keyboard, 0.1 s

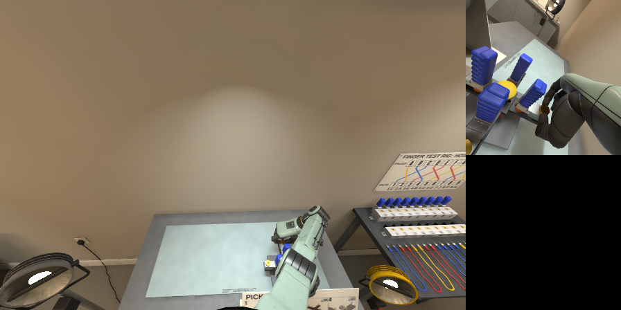R 262 900 437, -1 100 0, -100 -1 9, 8, tips 20 38 128, 25 75 131, 8 53 89, -13 50 79. Base. Camera 1010, 0 60 80, 100 0 0

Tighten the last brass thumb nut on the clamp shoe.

> thumb -1 -5 2 index -2 5 2
